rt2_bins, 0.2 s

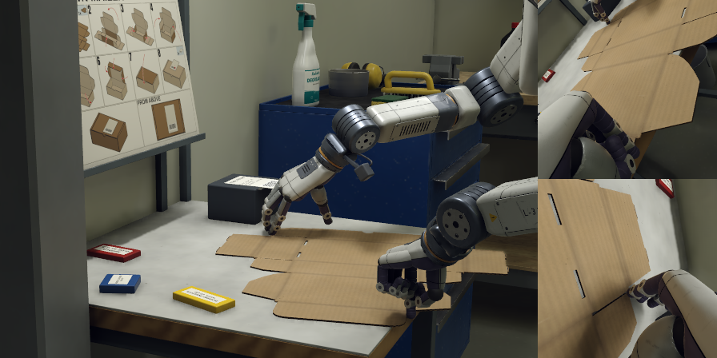R 557 -133 21, 19 -35 -92, 77 64 -9, 96, tips 15 -12 123, 21 103 125, 4 106 126, -12 107 122, -28 104 102. L 241 212 11, 11 -8 -99, -80 58 -14, 0, tips 21 -44 80, 17 -48 124, 6 -43 74, -10 -41 66, -22 -39 59. Base. Camera -64 1410 477, 40 -89 -22, -91 -41 1

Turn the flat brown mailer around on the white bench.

0 128 128 128 128 128 128 0 128 128 128 128 129 128 128 128 128 128 128 128 128 128 128 128 128 128 128 128 128 255 128 128 128 128 128 128 128 128 128 128 128 128 128 128 128 128 128 128
